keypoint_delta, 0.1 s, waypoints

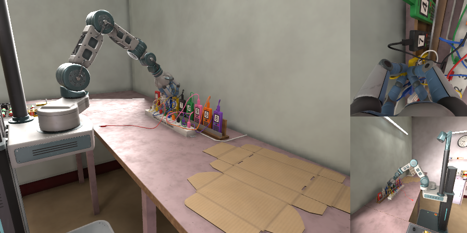R -4 273 1320, 53 77 35, -84 46 27, 5, tips 0 -15 155, 7 0 152, 0 9 152, -17 0 156. Base. Camera 416, 0 30 95, 100 -1 0

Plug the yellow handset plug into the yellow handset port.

R497499497498500503506496501t500522485i476500479m500474478r536500472 B500500500
